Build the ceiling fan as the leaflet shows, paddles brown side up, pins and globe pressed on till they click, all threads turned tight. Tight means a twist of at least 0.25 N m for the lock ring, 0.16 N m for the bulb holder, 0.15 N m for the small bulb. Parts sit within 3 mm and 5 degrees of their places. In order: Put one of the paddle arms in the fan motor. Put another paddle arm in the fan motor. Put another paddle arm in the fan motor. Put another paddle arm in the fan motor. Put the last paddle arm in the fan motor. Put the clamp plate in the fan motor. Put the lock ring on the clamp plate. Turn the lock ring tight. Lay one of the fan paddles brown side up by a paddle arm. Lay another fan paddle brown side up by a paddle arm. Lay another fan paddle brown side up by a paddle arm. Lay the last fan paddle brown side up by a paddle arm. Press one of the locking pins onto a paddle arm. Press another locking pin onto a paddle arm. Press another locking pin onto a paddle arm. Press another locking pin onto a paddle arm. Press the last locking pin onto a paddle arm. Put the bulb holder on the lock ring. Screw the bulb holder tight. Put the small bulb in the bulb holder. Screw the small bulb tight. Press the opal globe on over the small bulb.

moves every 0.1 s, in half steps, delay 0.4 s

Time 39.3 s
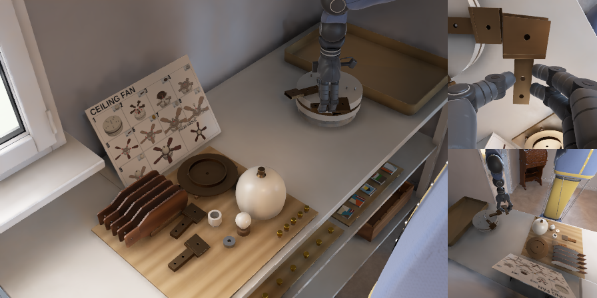C542 R573756590500600498502498400021t500478676i515522677m485522677e669627567

R575508596502518500500e502514500
R566510587502516500500e494516503
R552516568504512500500
R531528537504508498500
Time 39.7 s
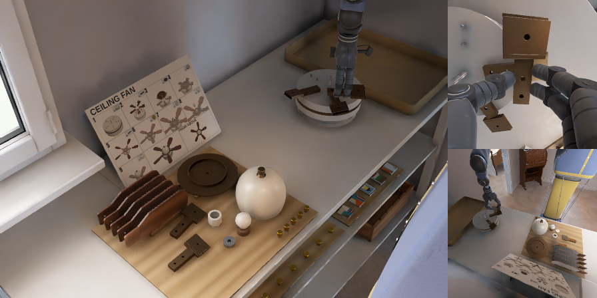C542 R590758613500600498489498401021t500478676i515522677m485522677e677629565

R513530513
R500516500502500500500
hold
R500496496
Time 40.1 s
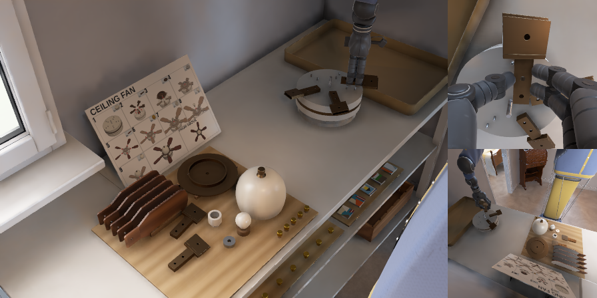C542 R605762632500600498477498403021t500478676i515522677m485522677e678631565

hold
hold
R498500498
R498506498500500498500
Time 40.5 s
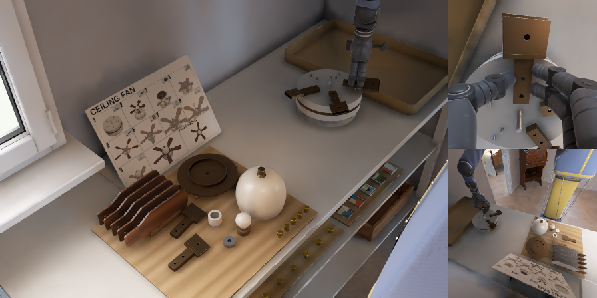C542 R606767634500600499476499403021t500478676i515522677m485522677e677633565

R500510498
R500510496
R500508496
R500508496
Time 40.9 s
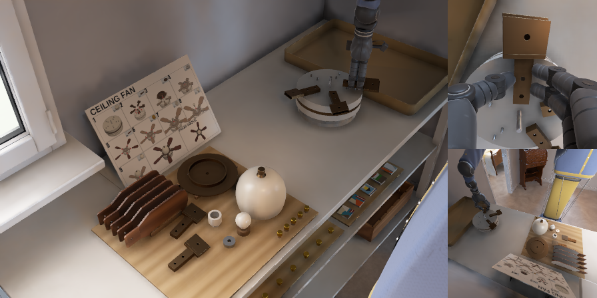C542 R606767634500600499476499403021t500478676i515522677m485522677e676633565

hold
hold
hold
hold
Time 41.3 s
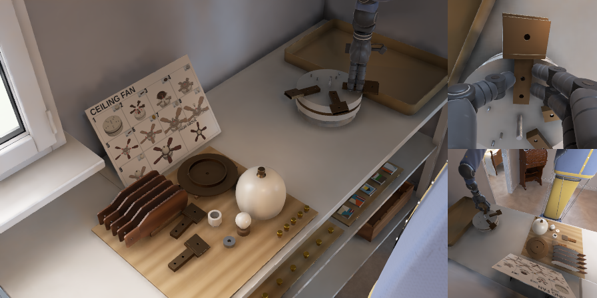C542 R606770635501600499476499403021t500478676i515522677m485522677e675635566

hold
R500496496t500510497i500491498m500492498
Rt500503499i500497499m500497499
Rt500499500i500501500m500501500
Rt500498500i500502500m500502500
Rt500497500i500503500m500503500
Rt500497500i500504500m500504500
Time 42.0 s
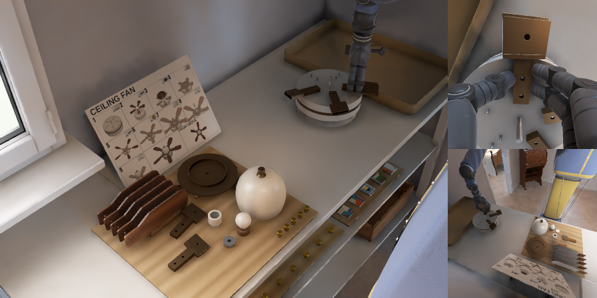C542 R606771634501600499476499403021t500478676i515522678m485522677e675635566

Rm500503500
hold
hold
hold
R500492498
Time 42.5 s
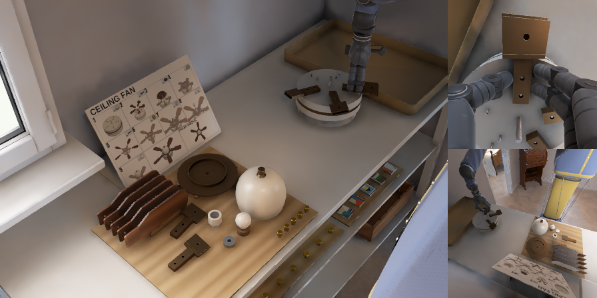C542 R606771634501600499476499403029t500474676i515526678m485526678e675635566

R500474498
R497454492t500496500i500503500m500503500
R481440472500496500500t500495500m500504500e504478498
R459436449500490500500t500495500i500503500e500474498
R435452425500486500500i500502500e490482501
R420476407498484498500e476488506
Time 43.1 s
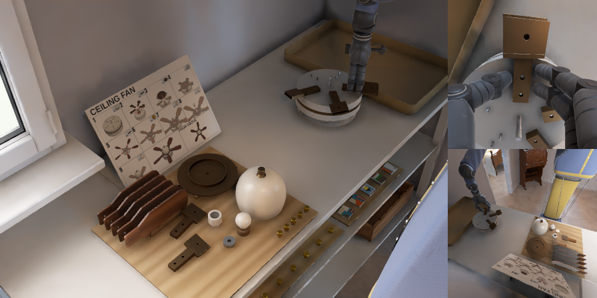C542 R606769635501600499476499403031t500473676i515527678m485527678e675634566

R413488401498482498500e463496511
R413490399498482500500e459496512
R415492399498482500500e459492510
R417490397498482500500e453496510
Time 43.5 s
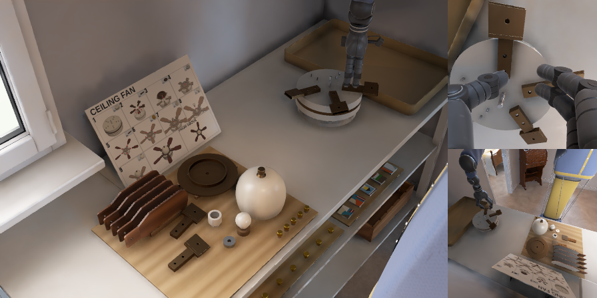C542 R598758625501600500482500402040t500468676i515530678m485530678e678629564

R415486399498482500500e447494511
R413486401498482502500e441494511
R413490401498482500500e435496512
R413488399498482500500e429496510
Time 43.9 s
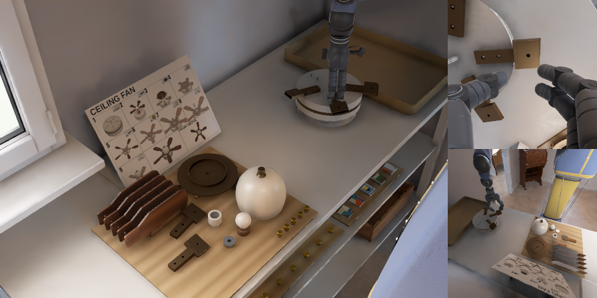C542 R579756604501600500496500400040t500468676i515531678m485530678e670627566

R415490399498482500500e420494507
R415490399498482500500e416496505
R415486401498482502500e412496502
R413488399498482502500e412494500
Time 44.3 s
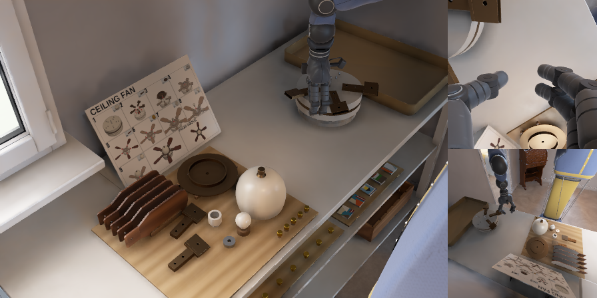C542 R560754582501600499509499400040t500468676i515531678m485530678e657625569

R415488401500482502500
R415488401500482500500
R415488401498484500500e396498487
R413488399498482500500e396496483
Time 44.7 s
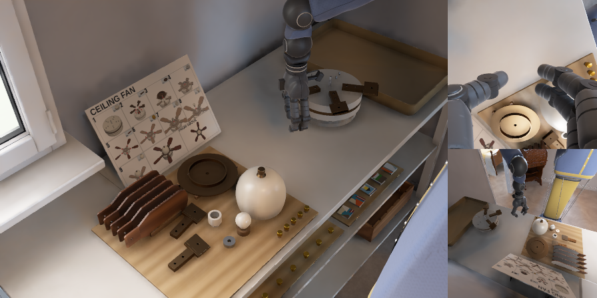C542 R543752563502600499521499402040t500468676i515531678m485530678e638623570

R415488399498482502500e396498477
R417490401500482502500
R415488401500482500500
R415488401498482500500e390502459
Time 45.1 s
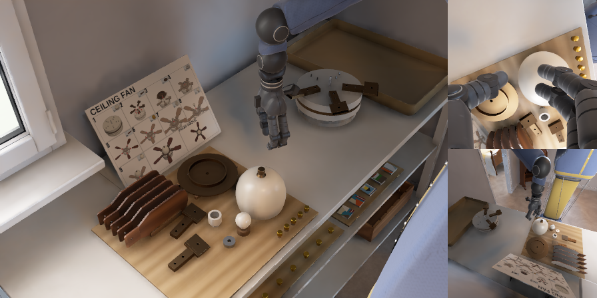C542 R524750542501600500534499406040t500468676i515531678m485530678e615621568

R413488401498482502500e400498459
R415490401500482502500e399500453
R415492399500482500500e395504445
R415494401500482500500e398506441
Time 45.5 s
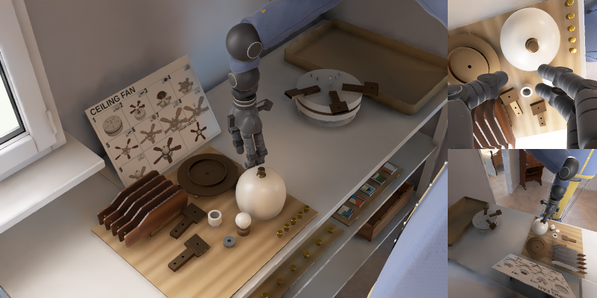C542 R503748517502600499549499413040t500468676i515531678m485530678e591620561

R417510403500484502500e402518438
R422530406500484502500e408528438
R433550422498486502500
R446566438500488502500
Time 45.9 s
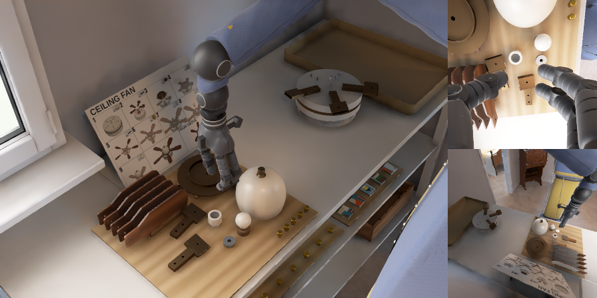C542 R484747496502600499560498420040t500468676i515531678m485530678e567619550

R462580455500492502500
R475588468500496502500
R486592481500498502500e474566478
R493590489500498502500e482560481
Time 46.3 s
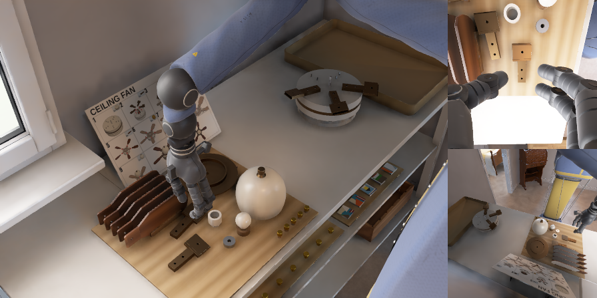C542 R467753477502600499569498428040t500468676i515531678m485530678e546624535

R498570496
R500546498
R502522500
hold
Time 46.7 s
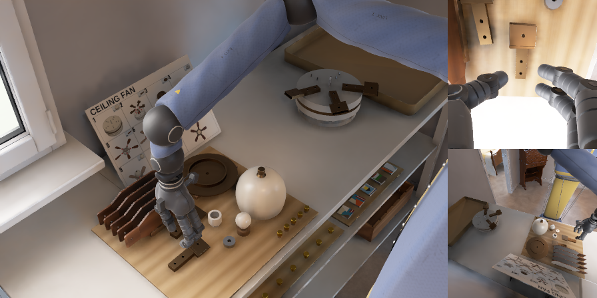C542 R460769469502600499572498431040t500468676i515531678m485530678e536638527

R500498498
hold
R500500498
R502514498
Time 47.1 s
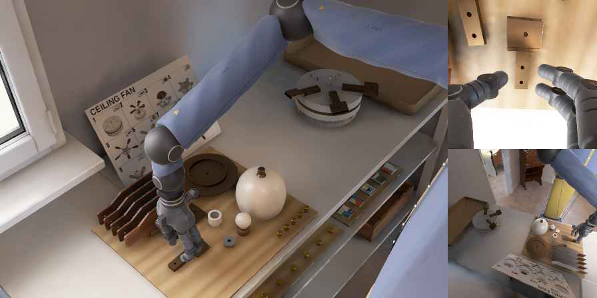C542 R460784469501600499573498432040t500468676i515531678m485530678e535645525

R504530498
R504538498
R502536498
R500528498
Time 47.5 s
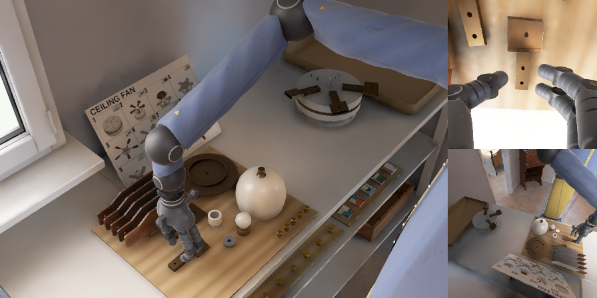C542 R459784469501600499573499432040t500468676i515531678m485530678e535646526

R502518498
R502508498
R500500498
hold
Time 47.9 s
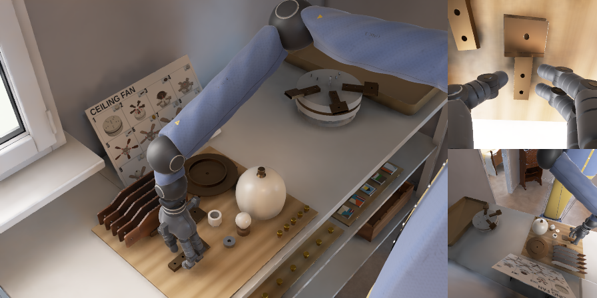C542 R460792469501600499573498432040t500468676i515531678m485530678e535651525

Rt500503500i500496500m500497500
Rt500511500i500488500m500489500
Ri500488500
Rt500511500i500495500m500491500
Rt500505500i500502500
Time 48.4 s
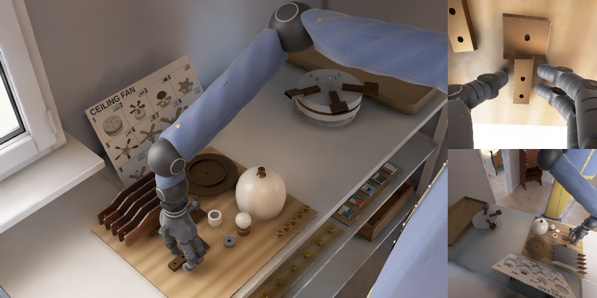C542 R460794469501600499573499432040t500468676i515531678m485530678e535653524

Rt500503499i500497499m500499500
Rt500509497i500492498m500495498
Rt500515494i500487496m500490496
Rt500516494i500488496m500489496
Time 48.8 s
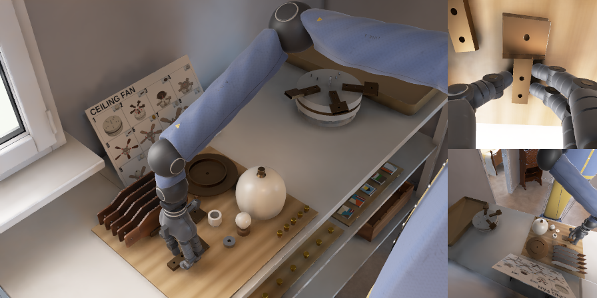C542 R460794469501600499573499432024t500475677i515522678m485521678e535653524

Rt500516494i500488496
hold
hold
R502478496
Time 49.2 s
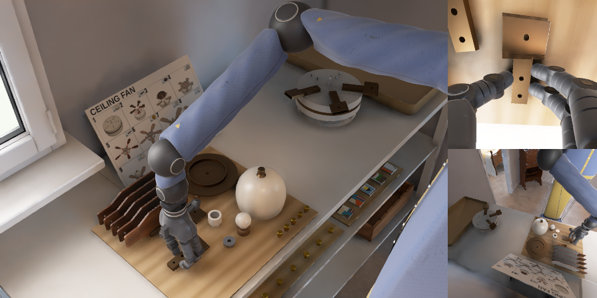C542 R460794469501600500573499432022t500476677i515520678m485520678e535653524

R504450498
R507416507500498500500e510444517
R514396521500496500500
R528394544500490500500
R544408568500484498500e557426551
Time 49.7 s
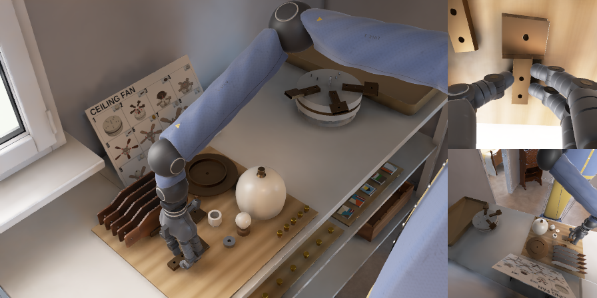C542 R460793469501600499573499432021t500477676i515520678m485520677e535652525

R554434592500478498500e572436560
R561458603500476498500e580454561
R566474613500474498500e583466559
R566486609500474498500e583472553
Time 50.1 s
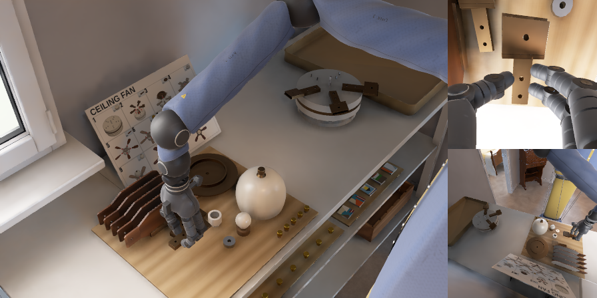C542 R463773475500600499575500434021t500477676i515520678m485520677e541637532

R566486609500476498500e585472549
R568484608500476498500e582476543
R566482611500474498500e582476539
R568486610502474500500e581478535
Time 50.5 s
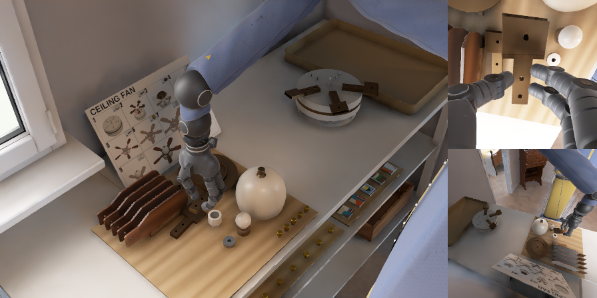C542 R477763497501600499586499449021t500477676i515520678m485520677e559625545

R566486611502476500500e577480529
R566486611502476498500e577484527
R566484609500474498500e581496527
R566484609500474500500e587512529
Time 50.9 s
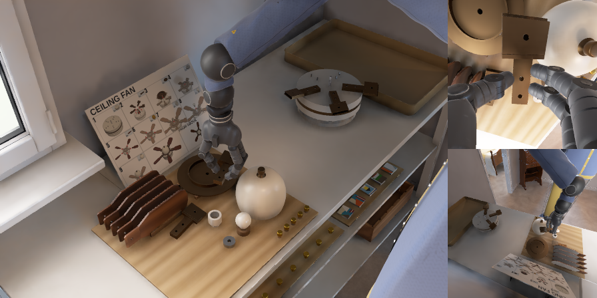C542 R491760522502600499594498467021t500477676i515520678m485520677e578619556

R568486610502474500500e580508523
R566484613502474500500e576512519
R566484611502474500500e574520518
R568484608502476500500
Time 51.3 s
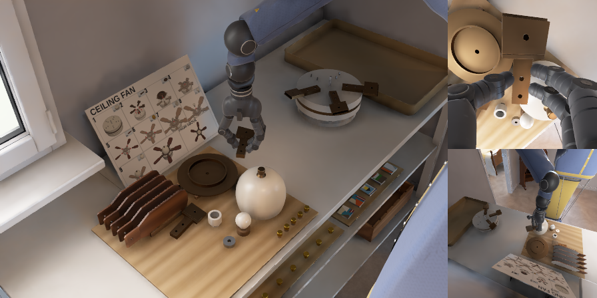C542 R506758547502600499599498485021t500477676i515520678m485520677e596615562

R566484609502476500500e557508509
R564484609502474498500e555524509
R568484610502474498500e545516506
R566484611502474500500e534506503
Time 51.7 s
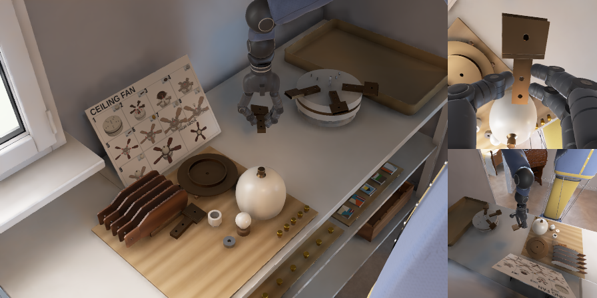C542 R521755572502600499600498505021t500477676i515520678m485520677e615617567

R564484611502474500500e537522505
R568484610502476500500
R568486610502476500500
R566486609504474500500
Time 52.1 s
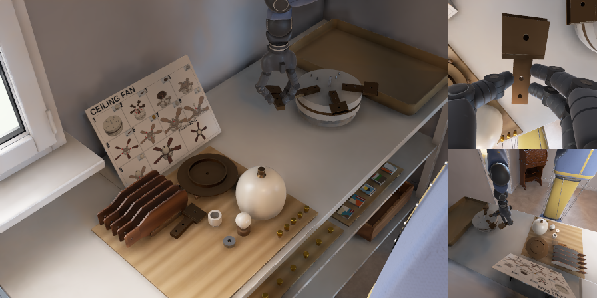C542 R536753597503600500597498524021t500477676i515520678m485520677e628619569

R566484609504474500500
R566486607502476498500
R561502601502476498500
R554526592504478500500
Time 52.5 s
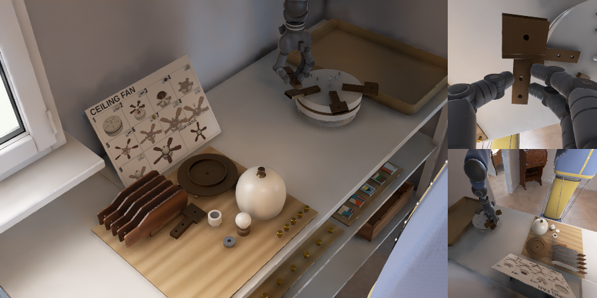C542 R550750622502600500591498542021t500477676i515520678m485520677e635621570

R540554565504484500500
R523572538504490500500
R509566513
R502546500
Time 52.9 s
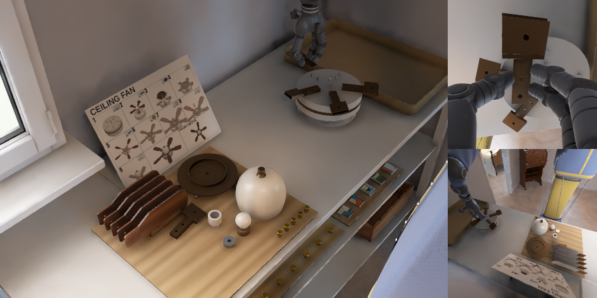C542 R565749646502600500581498559021t500477676i515520678m485520677e633623570

R499520494502500500500
R499502494
hold
hold
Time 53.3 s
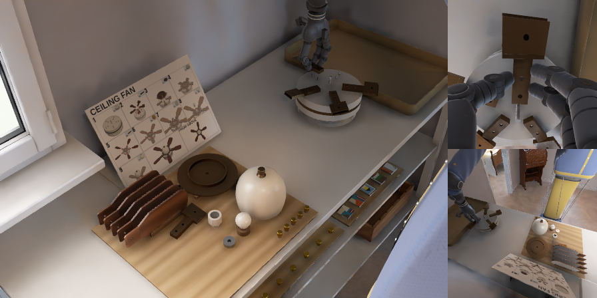C542 R571763657502600501576497565021t500477676i515520678m485520677e627633570

R502502496502500504500
R501508494503500506500
R503510494
R499510494
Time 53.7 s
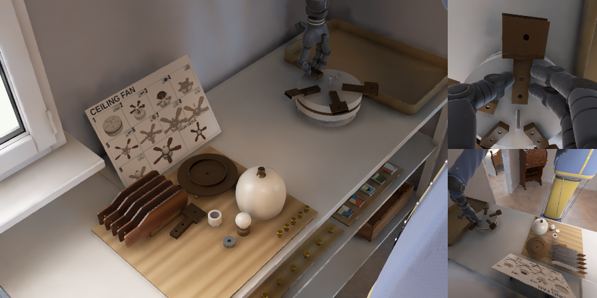C542 R571766657503600502575497566021t500477676i515520678m485520677e626634570

R498508496
R498508496
R500504496
hold
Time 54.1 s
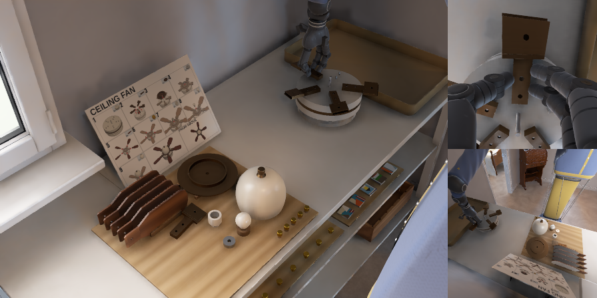C542 R571768657500600503576498566021t500477676i515520678m485520677e629635570

hold
Rt500511496i500491497m500492497
Rt500504499i500497499m500497499
Rt500499500i500501500m500501500
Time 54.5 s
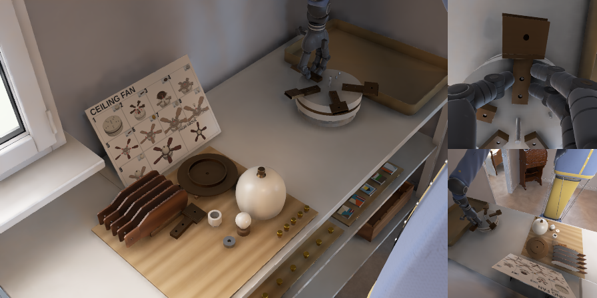C542 R571771657500600503576498565021t500477676i515520678m485520677e628637570

Rt500498500i500502500m500502500
Rt500497500i500503500m500503500
Rt500496500i500504500m500504500
Rt500494500i500505500m500505500
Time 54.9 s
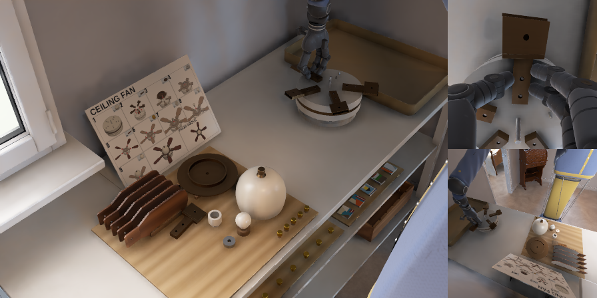C542 R571771657500600503576498565021t500477676i515520678m485520677e628637570

Rt500494500
Rt500494501
hold
R502494496
